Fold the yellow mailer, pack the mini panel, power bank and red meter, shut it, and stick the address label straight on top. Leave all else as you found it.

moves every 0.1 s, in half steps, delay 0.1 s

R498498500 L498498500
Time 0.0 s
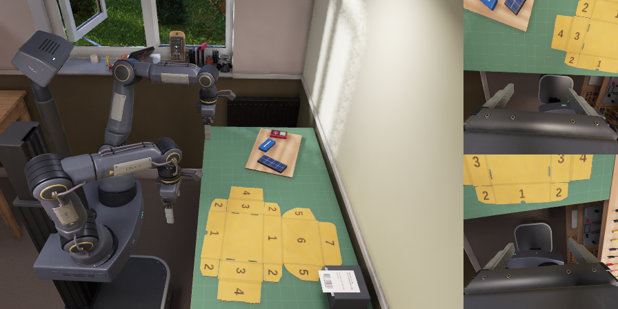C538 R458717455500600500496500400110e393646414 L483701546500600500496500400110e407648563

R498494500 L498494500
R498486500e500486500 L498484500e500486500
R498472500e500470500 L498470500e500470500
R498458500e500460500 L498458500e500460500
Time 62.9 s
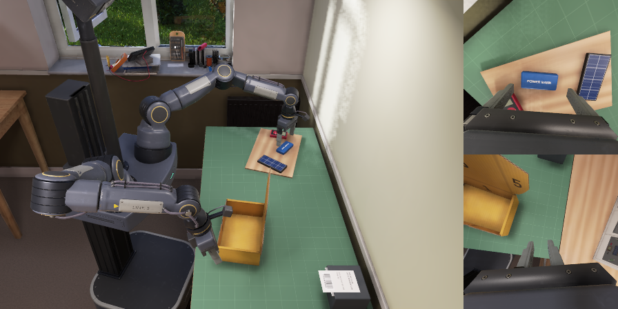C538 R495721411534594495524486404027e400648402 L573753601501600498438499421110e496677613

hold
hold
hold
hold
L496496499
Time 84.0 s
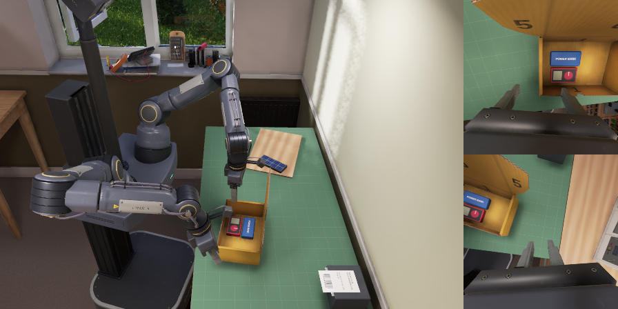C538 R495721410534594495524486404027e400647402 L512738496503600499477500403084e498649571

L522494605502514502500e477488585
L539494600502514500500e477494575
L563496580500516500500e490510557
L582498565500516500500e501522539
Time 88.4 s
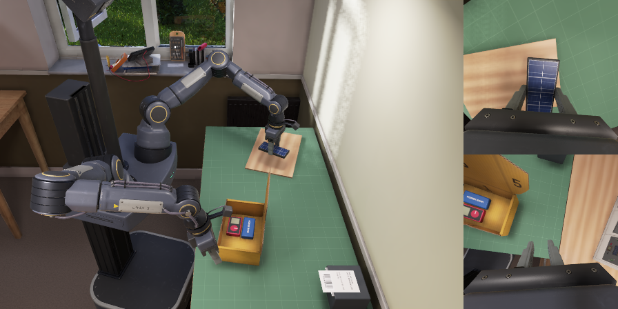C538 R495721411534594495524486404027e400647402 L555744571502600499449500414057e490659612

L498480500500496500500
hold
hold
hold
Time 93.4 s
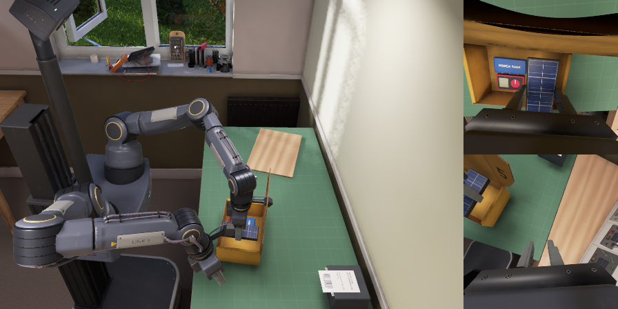C538 R497721394534594501541486410027e406647369 L513743453500600500486500401057e478666521

hold
hold
hold
L500496502
hold
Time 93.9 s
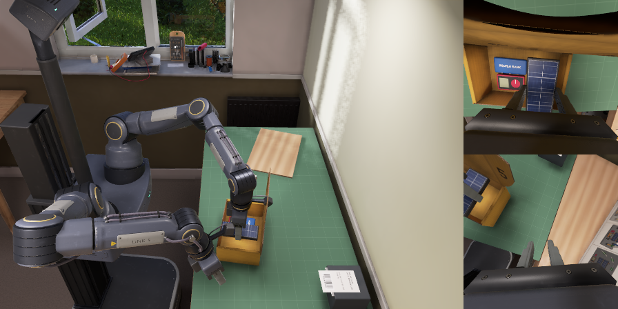C538 R497721394534594501542486410027e405647369 L513743453500600500486500401057e479666521

hold
hold
L506526501
L512554500
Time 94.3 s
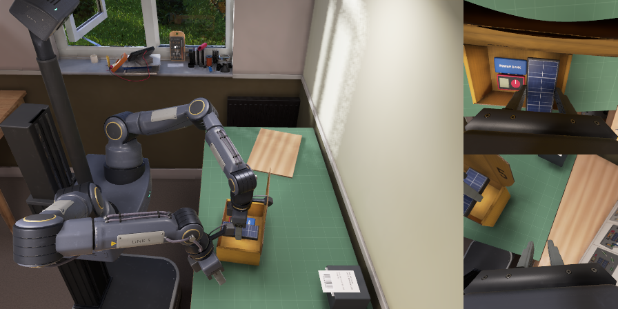C538 R497721394534594501541486410027e405647369 L514743453500600500486500401057e478666521

L508576499
L502582502
L498570502e509544495
L498548502
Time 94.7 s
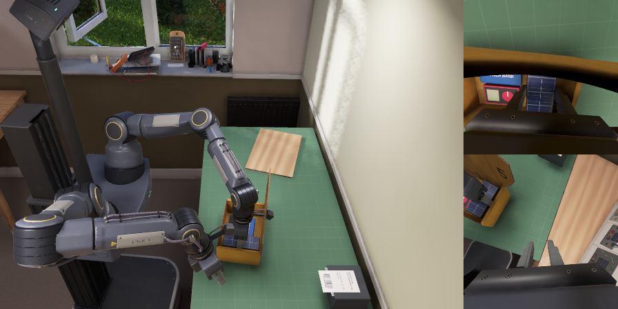C538 R498721394534594501541486410027e406647369 L515760453500600500486500401057e480674518

L498530502
L500516502500500500510
L500506502500500500506
L497502504
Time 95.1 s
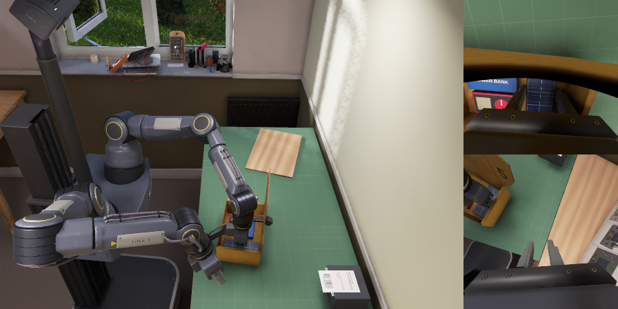C538 R497721394534594501541486410027e406647369 L516766453500600500486500401057e481679518

hold
hold
hold
hold
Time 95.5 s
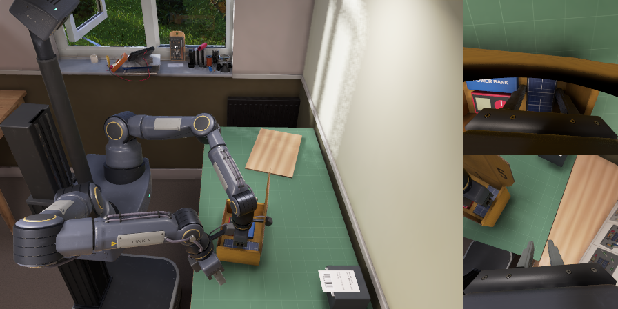C538 R497721394534594501542486410027e406647368 L515766453500600500486500401063e481679518

hold
L498456502
L498412502
L498392502
L499398506498504498465e491454519
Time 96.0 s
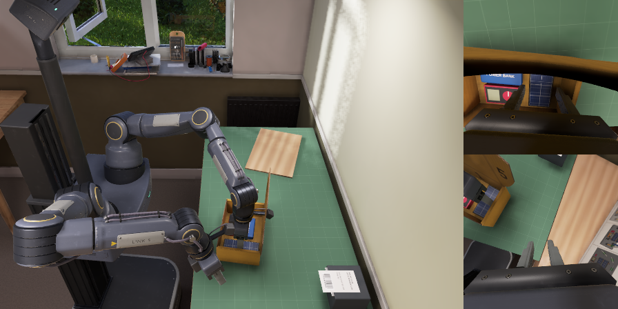C538 R497721394534594501542486410027e406647368 L515754453500600500486500401063e480674519

L501414529489522492500
L504426558480542486500
L508450583476552484500
L510472597476554484500
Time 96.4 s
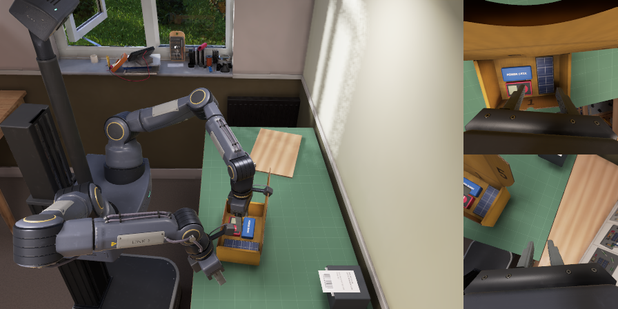C538 R498721394534594501542486410027e406647369 L516737461507599490465493406061e479662532

L509484601476554484500e481498645
R501498504502496498500 L507484599476552484500e474514638
R523502518511476496500 L511484603476552484500e464526636
R545506532519454493500 L511484603476552484500e460540627
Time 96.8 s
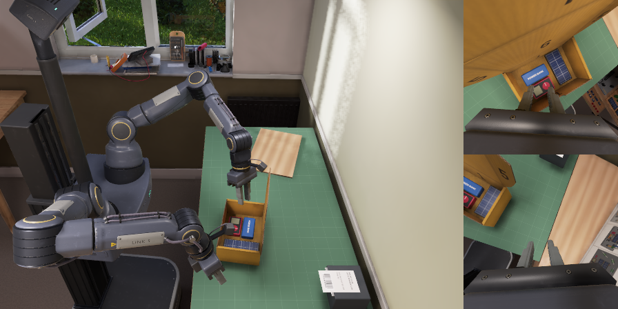C538 R498721395535594504544487411027e405648368 L518733482511594469431485430028e474660563

R556508540526442490500 L511484601477554482500e455552618
R558508542526438490500 L511484601477554482500e456564604
R556508540526440490500 L513484600476554484500
R558506542526440490500 L522484595476554484500
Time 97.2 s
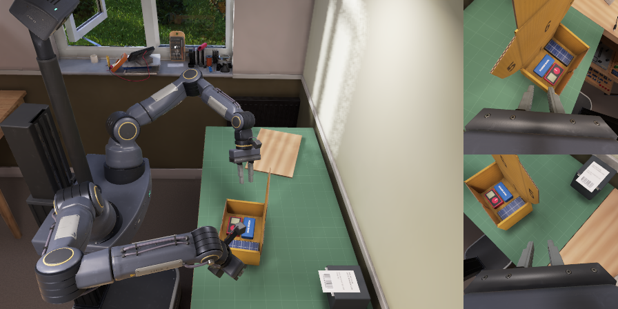C538 R511723403531588536577498437027e414667361 L521729504507586449407486465028e464670588

R556506540526442490500 L550484565477552482500
R554506542524444490500e599578537 L575486533477550482500
R553506546522452492500 L584488494480544486500
R545502544516468493500 L571492466488530490500
